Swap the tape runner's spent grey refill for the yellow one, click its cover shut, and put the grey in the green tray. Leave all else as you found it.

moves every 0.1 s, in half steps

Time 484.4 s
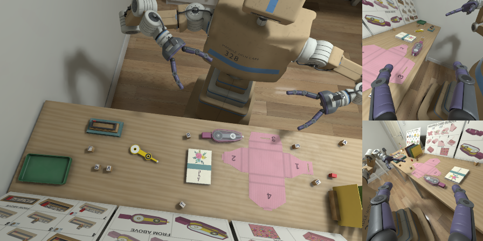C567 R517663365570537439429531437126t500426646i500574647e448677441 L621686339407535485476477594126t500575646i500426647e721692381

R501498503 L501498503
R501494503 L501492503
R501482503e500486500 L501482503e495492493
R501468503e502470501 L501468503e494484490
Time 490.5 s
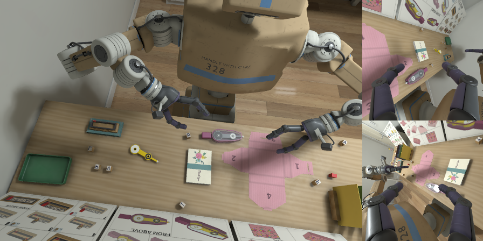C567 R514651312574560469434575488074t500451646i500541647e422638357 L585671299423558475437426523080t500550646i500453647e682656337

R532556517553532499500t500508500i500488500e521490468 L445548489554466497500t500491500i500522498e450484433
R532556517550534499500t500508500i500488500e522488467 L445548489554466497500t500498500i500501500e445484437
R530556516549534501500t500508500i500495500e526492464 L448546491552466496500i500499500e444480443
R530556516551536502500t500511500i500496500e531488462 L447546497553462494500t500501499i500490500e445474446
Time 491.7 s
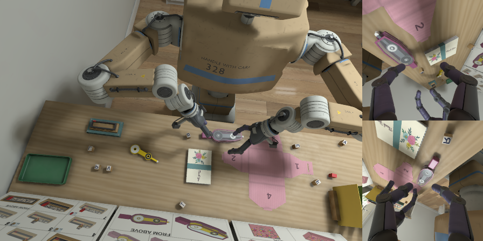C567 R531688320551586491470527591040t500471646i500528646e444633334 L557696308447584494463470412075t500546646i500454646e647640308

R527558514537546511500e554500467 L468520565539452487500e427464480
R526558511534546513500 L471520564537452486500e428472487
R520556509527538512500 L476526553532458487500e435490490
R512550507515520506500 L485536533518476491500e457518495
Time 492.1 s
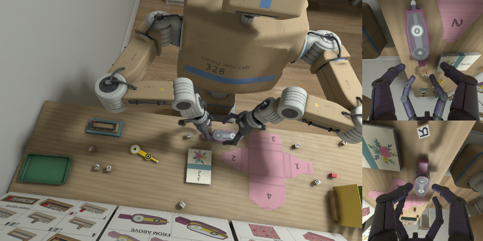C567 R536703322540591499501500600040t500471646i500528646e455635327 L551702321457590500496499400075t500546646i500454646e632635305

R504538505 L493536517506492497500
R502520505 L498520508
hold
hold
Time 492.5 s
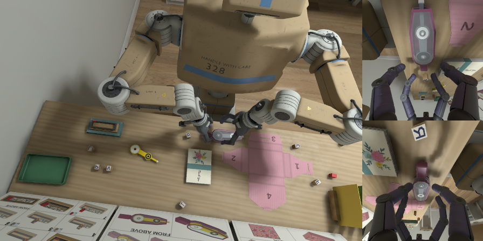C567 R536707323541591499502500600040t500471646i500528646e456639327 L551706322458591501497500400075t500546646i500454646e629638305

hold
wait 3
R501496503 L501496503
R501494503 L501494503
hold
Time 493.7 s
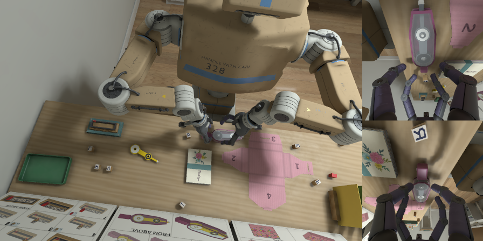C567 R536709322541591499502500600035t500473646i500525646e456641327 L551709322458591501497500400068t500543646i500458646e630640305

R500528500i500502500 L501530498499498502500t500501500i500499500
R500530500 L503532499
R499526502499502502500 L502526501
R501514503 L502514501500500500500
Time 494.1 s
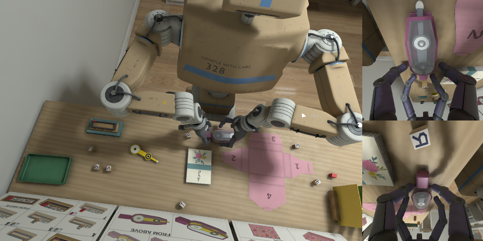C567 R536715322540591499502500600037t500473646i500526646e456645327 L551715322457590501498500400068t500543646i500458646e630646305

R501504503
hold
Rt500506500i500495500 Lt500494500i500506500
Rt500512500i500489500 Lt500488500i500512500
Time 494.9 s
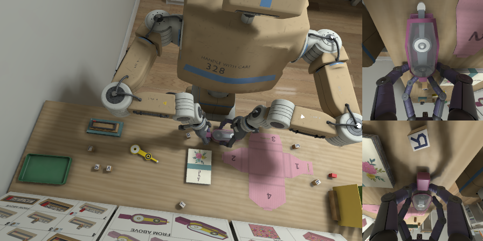C567 R536716322540592499503500600021t500481645i500519646e456646327 L551716322458591501498500400051t500534646i500467646e631646305

Rt500535479i500453467 Lt500462484i500552473
Ri500453467 Lt500462485i500551474
Rt500535479i500453467 Lt500465487i500549477
Lt500466488i500548478
Lt500467488i500547479
Lt500468489i500546480
R501502503 Lt500469489i500545481
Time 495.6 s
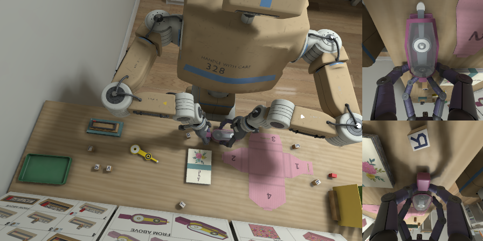C567 R536716322540592499503500600019t500483645i500518645e456646327 L551716322458591501498500400049t500533645i500467646e631646305

R502508501
R499510502 L499494502
R499514502 L499488502
L499484502
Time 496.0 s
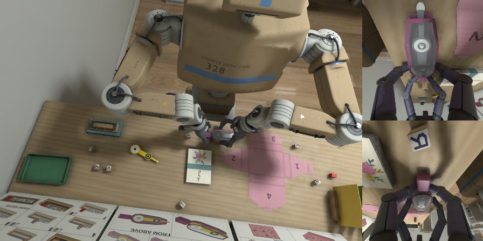C567 R536717322541591499502500600018t500483644i500518645e456647327 L551716322458591501498500400049t500533645i500467646e630646305

R499516502 L499480502
L502482501
R499516502 L502482501
hold
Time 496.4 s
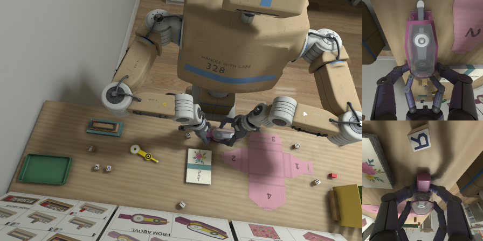C567 R536717322541591499502500600018t500484644i500519645e456647327 L551712322458591501498500400049t500533645i500467646e631644305

L499494502t500470490i500544482
hold
hold
R498506504t500526487i500461478 L502476496
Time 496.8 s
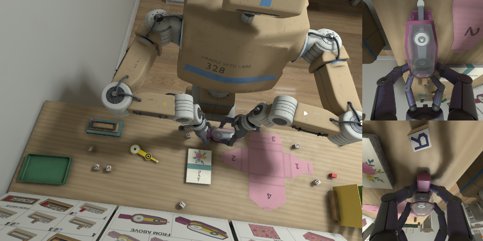C567 R536717322541591499502500600018t500484644i500519645e456647327 L551712322458591501498500400049t500533645i500467646e630643305

R498498504t500509496i500485495 L501456485
R501498503t500499500i500501500 L500454453500502500500
R501498503t500497500i500502500 L501468421501504498500
Rt500496500i500504500 L502482402501506498500
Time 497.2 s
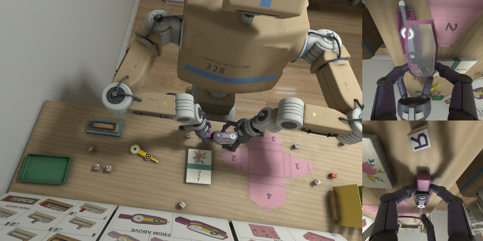C567 R536717322540592499503500600023t500481644i500521645e456646327 L551704312458591502496501400049t500533645i500467646e633638305

R501496503t500489501i500510501 L501494394
R501480503t500488501i500511501 L501506392498504499500
R504460502t500501501i500498501 L501518392498504499500t500471490i500543482
R517452502499500497500t500508501 L501528399498504499500
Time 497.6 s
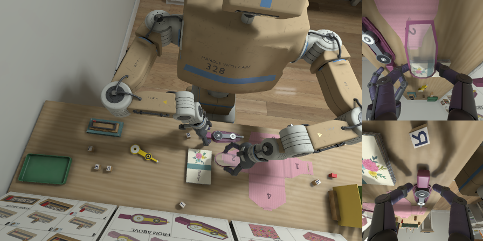C567 R536713322540592499503500600041t500471645i500529646e456644327 L551706290459591504492501400049t500533645i500467646e630637305

R538454502500498496500t500503500i500494499 L503536404498504499500
R561466500501498494500t500515495i500476491 L502534428496504498500
R574480501499500493500t500504500i500496500 L501530455
R569494502499500493500t500502501i500500502 L501530480
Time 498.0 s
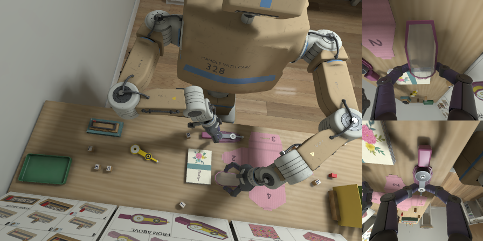C567 R547706322544590499502500600010t500485643i500512642e465641324 L552713274460591505490501401049t500533645i500467646e621638305

R553500503501500494500t500508498i500489497 L500528496
R529502502500500496500t500498501i500503502 L499518502
hold
Ri500509503
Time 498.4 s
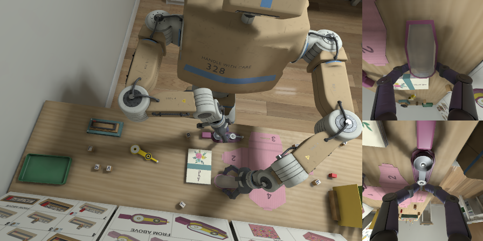C567 R555707322546589499502500600015t500483645i500514646e470642322 L552717273460591505490501401049t500533645i500467646e620641305

hold
hold
hold
R501510503 Lt500477494i500534489
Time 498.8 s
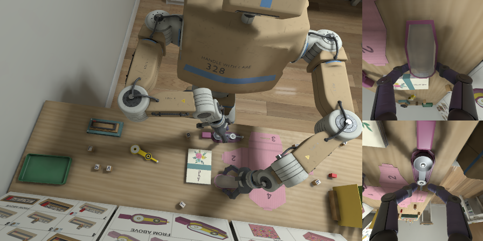C567 R555707322546589499502500600021t500481646i500518647e470642322 L552717273460591504490500401049t500533645i500467646e620641305

R501522503500502500500 Lt500492499i500512498
R502528501 Lt500501500i500499500
R500528500498502499500 Lt500503500i500497500
R500526500498502499500 Lt500505500i500496500
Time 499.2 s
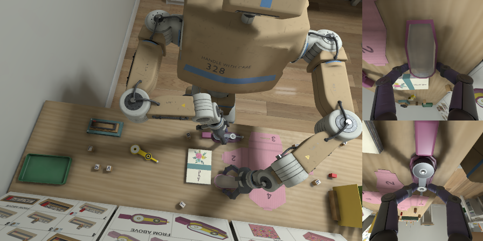C567 R555713322547588498503500600021t500481646i500518647e470647323 L552717273460591504490500401055t500536645i500464646e620641305

R499524502 Lt500506500i500495500
R501516503500502500500 Lt500504500
hold
Li500499500
R499498502t500504500i500496500
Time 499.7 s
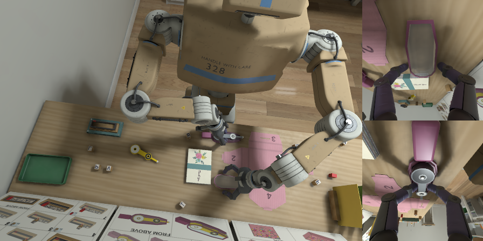C567 R555716322547588498504500600020t500481646i500518646e470649323 L552717273460591504490500401063t500540645i500460646e620641305

hold
Rt500505500i500496500
Rt500502499i500497499
Rt500507497i500488495
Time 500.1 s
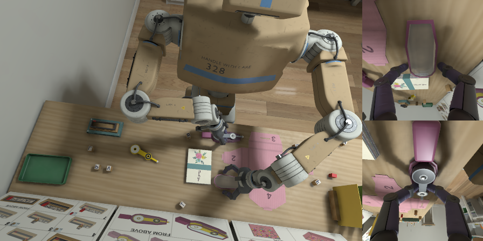C567 R555716322547588498504500600015t500484646i500516647e470649323 L552717273460591504490500401063t500540645i500460646e620641305

Rt500512494i500480491
Rt500514494i500479490
Rt500514494i500479491 Lt500500501
hold
hold
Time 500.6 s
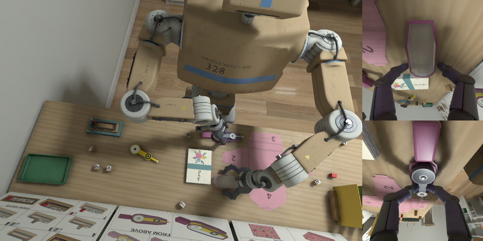C567 R555716322547588498504500600012t500485645i500514646e470649323 L552717273460591504490500401064t500541646i500460646e620641305

R501478503 L501478503
R501460503 L503458504
R499450506 L505446507
R495448509e495460497 L509444514t500495500i500505501
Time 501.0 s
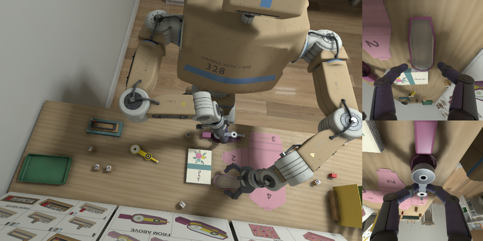C567 R555710322547588498504500600012t500485645i500514646e470645323 L552710273460591504490500400063t500540646i500460646e621637305

R488442519e487456500 L521440525e531464501
R480436530e482454504 L535436537t500495500i500505500
R469432547e468454510 L547436548t500495500i500505500
R461434561 L552444552t500497499i500504499
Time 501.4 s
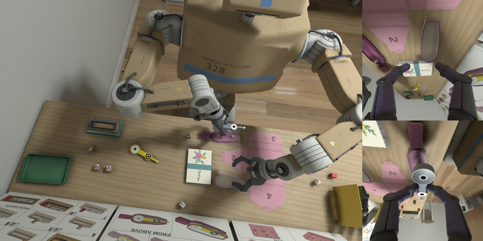C567 R551697328547588497504501600012t500485645i500514646e466635323 L558698279460591504490500400052t500535646i500466647e632629306

R462448559 L545460547t500492498i500511498e554476513
R469462547 L533470536t500497499i500505499e539476512
R481480528 L520486522t500492499i500511498e521488507
Lt500502501i500496501e504496502
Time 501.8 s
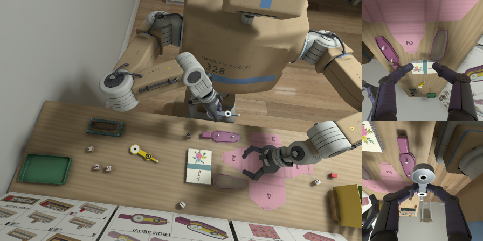C567 R544689337547588497505501600012t500485645i500514646e461628326 L566692286460591504490500400038t500528645i500474645e642626308

Lt500503501
hold
hold
Li500499500
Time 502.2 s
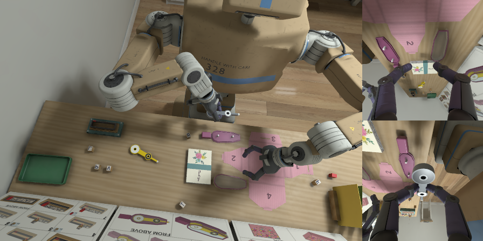C567 R544689337547588498504500600012t500485645i500514646e461628326 L566692286460591504490500401045t500531646i500469646e642626308

R500498504
L498498504
hold
L500496504
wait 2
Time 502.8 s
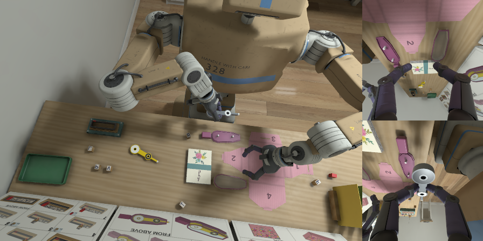C567 R544689337547588498504500600012t500485645i500514646e461628326 L566692287460591504490500401045t500531646i500469646e642625308

B500497500
L499498502 B500489500
B500476501
B501464501
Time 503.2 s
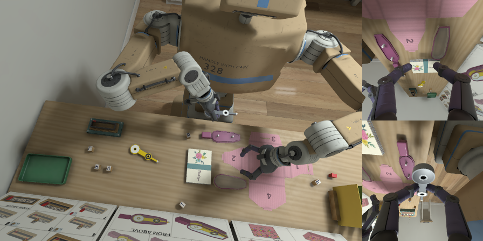C567 R540689337546589498504500600012t500485645i500514646e456628326 L562692287459591505490500400045t500531646i500469646e637626309

B501453501
B501444501
B501438501
B501434501
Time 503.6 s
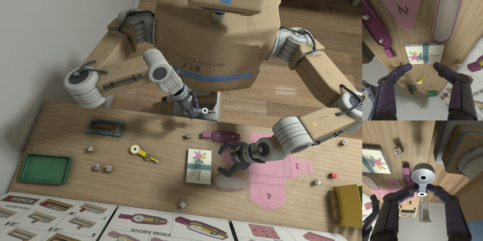C567 R518689340547588498504500600012t500485645i500514646e434628328 L540692289460591504490500400045t500531646i500469646e615625311

B500432501
B500434501
B501439501
R504498502 B501445501
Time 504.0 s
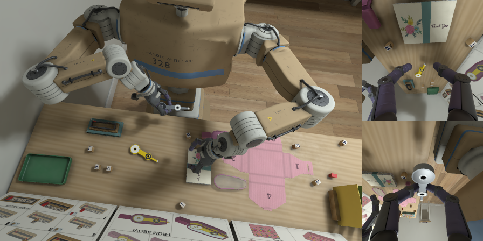C567 R490689342547588498503500600012t500485645i500514646e407628330 L512692292460591504491500400045t500531646i500469646e589626314

B500455500
B500465500
B500478500
B500490500
